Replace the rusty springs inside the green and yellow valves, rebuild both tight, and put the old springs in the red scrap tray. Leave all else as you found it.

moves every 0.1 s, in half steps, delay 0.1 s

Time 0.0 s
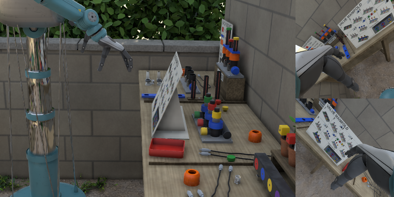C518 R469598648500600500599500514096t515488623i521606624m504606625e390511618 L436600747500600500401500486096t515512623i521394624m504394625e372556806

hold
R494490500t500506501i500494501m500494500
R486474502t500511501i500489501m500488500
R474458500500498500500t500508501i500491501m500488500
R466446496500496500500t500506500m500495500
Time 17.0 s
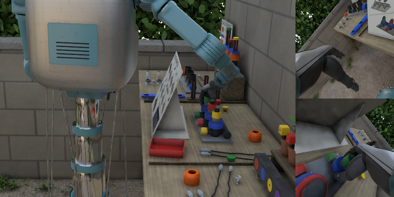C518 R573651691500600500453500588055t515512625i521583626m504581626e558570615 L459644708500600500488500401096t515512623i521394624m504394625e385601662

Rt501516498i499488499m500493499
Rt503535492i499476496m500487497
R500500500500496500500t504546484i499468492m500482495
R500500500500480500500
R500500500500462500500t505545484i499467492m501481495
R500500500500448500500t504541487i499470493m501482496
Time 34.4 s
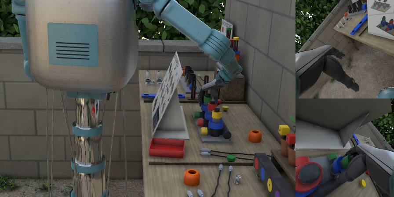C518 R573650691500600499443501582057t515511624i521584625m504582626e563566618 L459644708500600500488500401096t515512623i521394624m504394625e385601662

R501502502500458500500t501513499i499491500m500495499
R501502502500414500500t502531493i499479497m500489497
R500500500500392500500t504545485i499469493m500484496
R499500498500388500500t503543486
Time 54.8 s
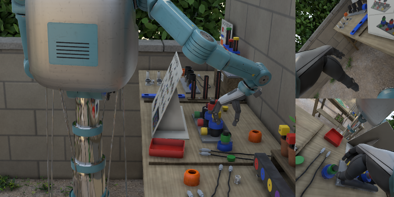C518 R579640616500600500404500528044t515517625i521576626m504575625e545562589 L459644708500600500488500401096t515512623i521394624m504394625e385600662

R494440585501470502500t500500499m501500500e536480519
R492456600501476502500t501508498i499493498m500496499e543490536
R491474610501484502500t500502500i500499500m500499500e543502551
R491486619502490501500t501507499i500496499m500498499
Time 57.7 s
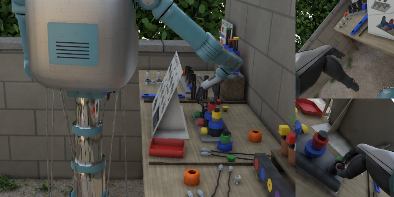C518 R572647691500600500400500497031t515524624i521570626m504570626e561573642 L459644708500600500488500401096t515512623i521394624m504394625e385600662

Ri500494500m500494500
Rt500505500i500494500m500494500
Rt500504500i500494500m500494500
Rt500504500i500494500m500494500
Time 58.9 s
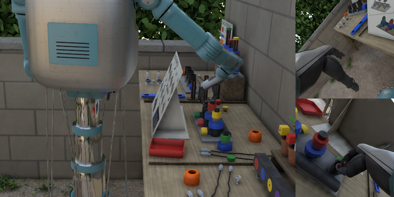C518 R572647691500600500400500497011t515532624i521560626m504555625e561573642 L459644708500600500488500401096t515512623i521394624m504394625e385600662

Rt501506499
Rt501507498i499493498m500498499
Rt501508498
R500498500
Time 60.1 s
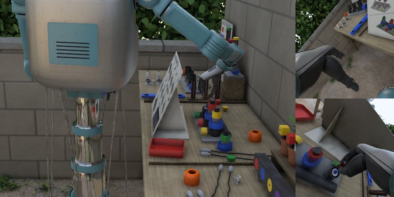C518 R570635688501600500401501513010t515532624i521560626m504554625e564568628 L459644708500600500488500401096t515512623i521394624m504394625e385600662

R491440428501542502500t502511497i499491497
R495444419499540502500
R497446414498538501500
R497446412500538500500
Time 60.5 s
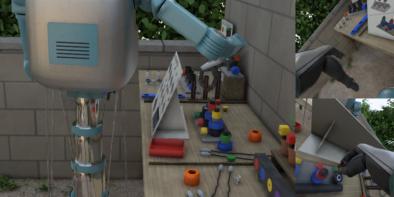C518 R568621673500600500410500543010t515532624i521560626m504554625e558564605 L459644708500600500488500401096t515512623i521394624m504394625e385600662

R497446412500538500500e421514424
R497448412499538502500e419516437
R495450412499538502500e422504442
R491450411500536500500e419508454
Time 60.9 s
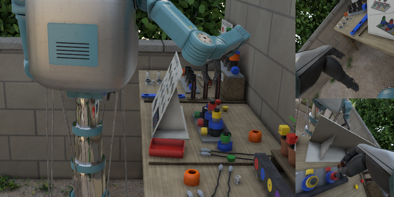C518 R568609654500600500426500567010t515532624i521560626m504554625e542564588 L459644708500600500488500401096t515512623i521394624m504394625e385601662

R479458406500530500500e410508458
R465470402499526502500
R449486402499518502500
R436500403
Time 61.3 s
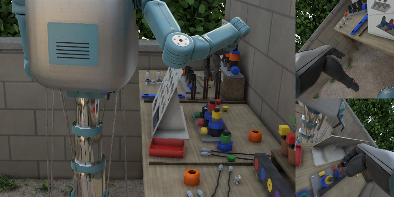C518 R563600634501600500443500582010t515532624i521560626m504554625e523564578 L459644708500600500488500401096t515512623i521394624m504394625e386600662

R428512410
R421524416500496500500e393470479
R422542426500492500500e404458482
R429560436498490501500e420470495
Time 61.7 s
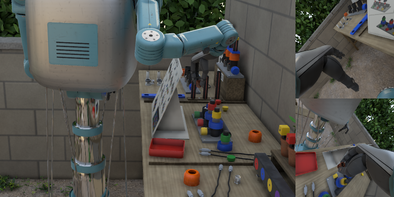C518 R548602615501600500445500584010t515532624i521560626m504554625e500560572 L459644708500600500488500401096t515512623i521394624m504394625e386601662

R440582454499490502500e443492505
R453600473501490502500e467506509
R466610490500490500500e493506504
R475612500498492501500e515506500
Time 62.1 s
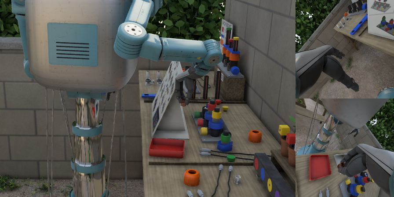C518 R535619604500600501439500580010t515532624i521560626m504554625e487557572 L459644708500600500488500401096t515512623i521394624m504394625e386601662

R481608505498492501500e529508498
R483596507500492500500e534508497
R487568506499494498500e530504496
R492542502e520502499
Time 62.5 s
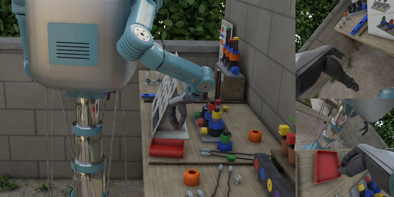C518 R531640605500600500435500576010t515532624i521560626m504554625e492558572 L459644708500600500488500401096t515512623i521394624m504394625e385601662

R496520501e512500499
R499508502500500500500
hold
hold
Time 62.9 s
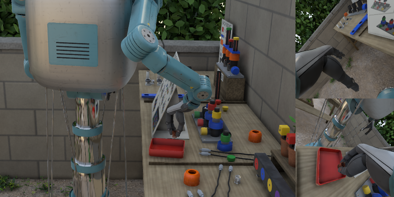C518 R529648605500600500434500575010t515532624i521560626m504554625e495559571 L459644708500600500488500401096t515512623i521394624m504394625e385601662

R495514489
R490530480e506502500
R491546482e518508504
R497554490
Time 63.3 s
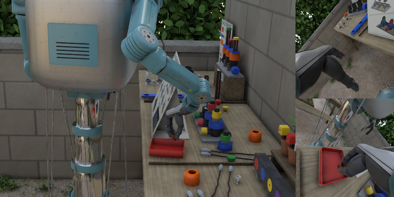C518 R528651603500600500434500575010t515532624i521560626m504554625e495559572 L459644708500600500488500401096t515512623i521394624m504394625e385601662

R499548498
R500534500t500508498i500493498
R500516500t500503499i500498499m500499500
Rt500499500i500501500m500501500
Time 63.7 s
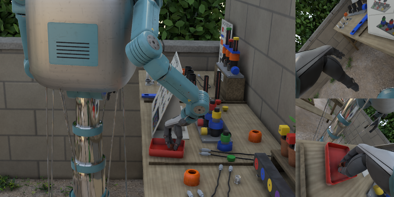C518 R528660602500600500434500575010t515532624i521560626m504554625e498564574 L459644708500600500488500401096t515512623i521394624m504394625e385600662

R500500500t500499500i500501500m500502500
Rt500498500i500502500m500502500
Rt500498500i500502500m500503500
Rt500494500i500506500m500507500
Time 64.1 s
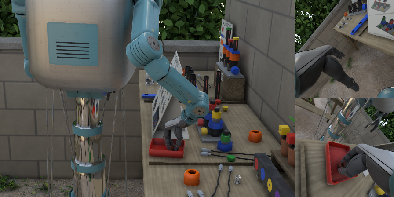C518 R528662602500600500434500575013t515530624i521562626m504556625e499564574 L459644708500600500488500401096t515512623i521394624m504394625e385600662

Rt500493500i500507499m500513500
Rt500496500
hold
Ri500501500
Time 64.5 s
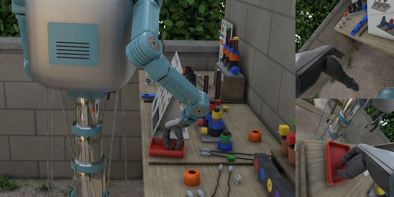C518 R528662602500600500434500575028t515524624i521568625m504567625e499564574 L459644708500600500488500401096t515512623i521394624m504394625e385600662

hold
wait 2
R500480500
R502460499t500498500i500502500m500502500
R510448499
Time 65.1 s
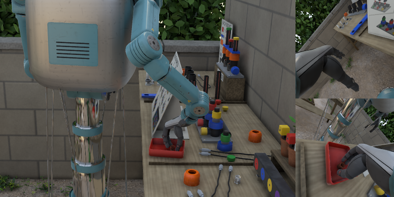C518 R528660602500600500434500575030t515524624i521570625m504569625e498563574 L459644708500600500488500401096t515512623i521394624m504394625e385600662

R527442499e497478488
R553438496500504500500e511490493
R577436494500506500500e530494496
R590432496500506500500e547496498
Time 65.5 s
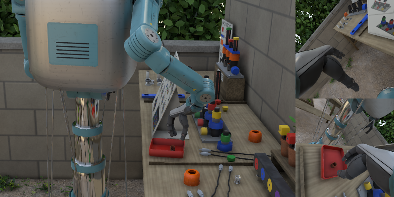C518 R534648602500600500435501576034t515523624i521571625m504571625e498558571 L459644708500600500488500401096t515512623i521394624m504394625e385601662

R593428500500506500500e545512506
R589424509500506500500e538532517
R583420517500508500500e541532520
R576416527500508500500e551508511
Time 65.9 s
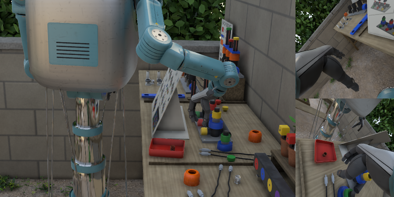C518 R551634601500600500437500578034t515523624i521571625m504571625e507561572 L459644708500600500488500401096t515512623i521394624m504394625e386601662

R570412537500508500500
R566410544500506500500
R562410552500506500500e561492510
R555412558500508500500e562504521
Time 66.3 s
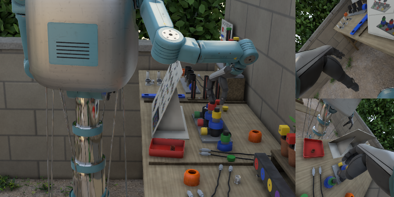C518 R568613609500600500442500582034t515523624i521571625m504571625e519559573 L459644708500600500488500401096t515512623i521394624m504394625e385600662

R553416564500508500500 L500500500
R547420572502506499500
R541428582502506499500
R533436592500508500500
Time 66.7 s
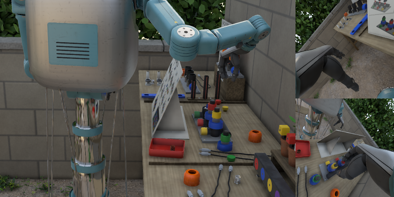C518 R580595623500600499446500584034t515523624i521571625m504571625e533558578 L459644708500600500488500401096t515512623i521394624m504394625e385601662

R526444603500508500500
R519450607502506499500e564508553
R515456608502506499500e561508558
R512462605500506500500
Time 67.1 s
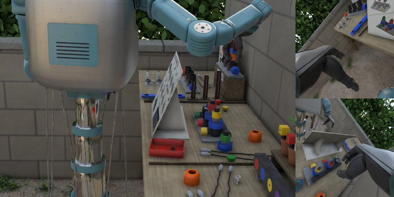C518 R586582644500600499451500587034t515523624i521571625m504571625e547556586 L459644708500600500488500401096t515512623i521394624m504394625e385601662

R509466593500506500500
R508474568
R506484544502504499500
R503494520
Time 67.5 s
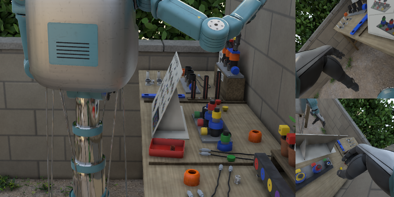C518 R588575664500600499454501589034t515523624i521572625m504571625e558553597 L459644708500600500488500401096t515512623i521394624m504394625e385601662

R499498504
hold
R500500500
hold
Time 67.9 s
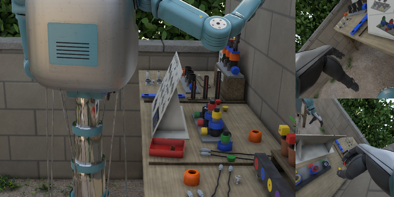C518 R588574666500600500455500589034t515523624i521572625m504571625e560553598 L459644708500600500488500401096t515512623i521394624m504394625e385601662

B504502501
B512506502
B520510503
B528514505
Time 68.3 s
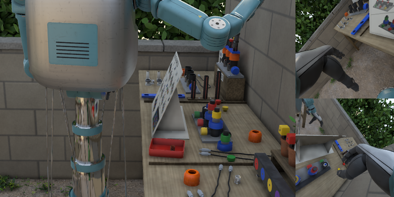C518 R587574670500600500455500589034t515523624i521572625m504571625e559553601 L458644711500600500488500401096t515512623i521394624m504394625e385601664

B535518507
B542521508
B547523508
B551526509
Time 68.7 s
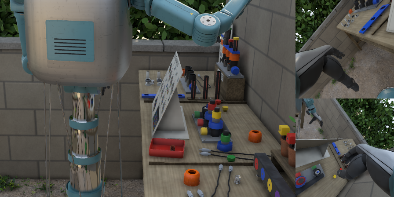C518 R580574691500600500453500588034t515523624i521572625m504571625e554553619 L450644730500600500490500400096t515512623i521394624m504394625e378601679

B555528510
B558530511
B559530511
B560530511
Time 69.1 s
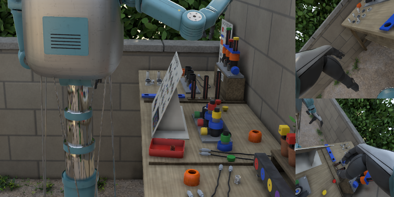C518 R568574722500600500450500587034t515523624i521572625m504571625e545553648 L437644756500600500494500400096t515512623i521394624m504394625e368601703

B559530511
B557529510
B555528510
B551526509
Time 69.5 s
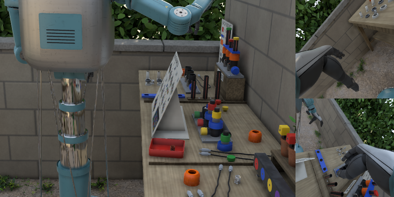C518 R555574754500600500447500585034t515523624i521572625m504571625e534553679 L423644784500600500497500400096t515512623i521394624m504394625e355601728

B546523508
B540520507
B534517507
B527514505
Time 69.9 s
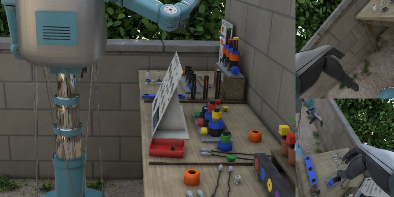C518 R544574778500600500445500584034t515523624i521572625m504571625e525553704 L411644805500600500499500400096t515512623i521394624m504394625e345601748

B519510503
B511505502
hold
hold
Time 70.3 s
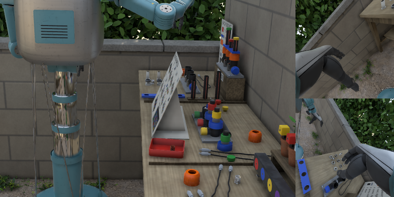C518 R540574787500600500444500583034t515523624i521572625m504571625e521553715 L407644812500600500500500400096t515512623i521394624m504394625e340601757

hold
hold
hold
hold
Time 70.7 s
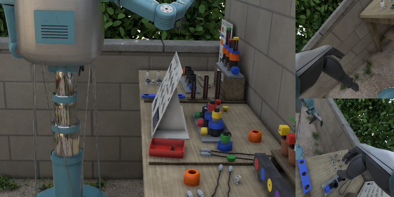C518 R540574786500600500444500583034t515523624i521572625m504571625e521553715 L407644812500600500500500400096t515512623i521394624m504394625e340601757

hold
hold
hold
R492510513
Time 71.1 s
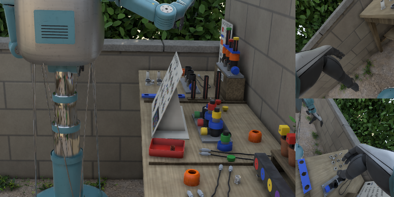C518 R541574786500600500444500583034t515523624i521572625m504571625e521553715 L407644812500600500500500400096t515512623i521394624m504394625e340601757

R484522531
R473536552e503518524
R464550572e505526536
R457558583e508522539
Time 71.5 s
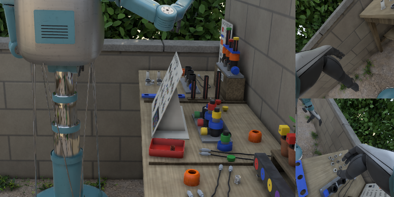C518 R536580794500600500444500583034t515523624i521572625m504571625e521555717 L407644812500600500500500400096t515512623i521394624m504394625e340601757

R455560585500498500500e514508540
R455560585e518498544
R455562583e519494546
R457568581
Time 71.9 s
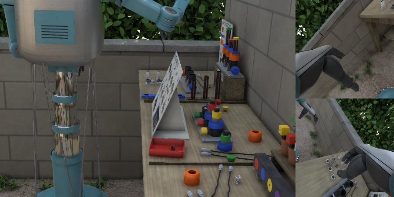C518 R527593813500600499443501582034t515523624i521572625m504571625e524557727 L407644812500600500500500400096t515512623i521394624m504394625e340601757

R460576576
R463584570
R468590563
R473596552
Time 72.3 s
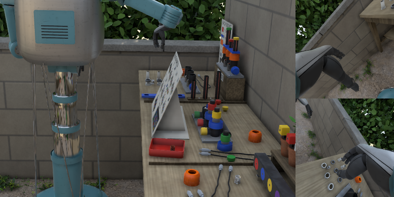C518 R518609828500600499443501582034t515523624i521572625m504571625e528555739 L407644812500600500500500400096t515512623i521394624m504394625e340601757

R476602544
R479608535
R484608529502498500500
R487604522
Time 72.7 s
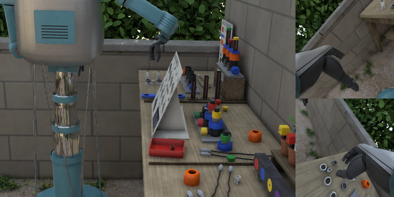C518 R513631837500600499443501582034t515523624i521572625m504571625e524564750 L407644812500600500500500400096t515512623i521394624m504394625e340601757

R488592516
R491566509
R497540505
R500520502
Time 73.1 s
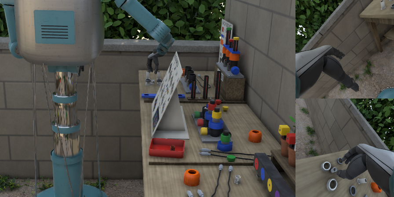C518 R511648840500600499443500582034t515523624i521572625m504571625e515575757 L407644812500600500500500400096t515512623i521394624m504394625e340601757

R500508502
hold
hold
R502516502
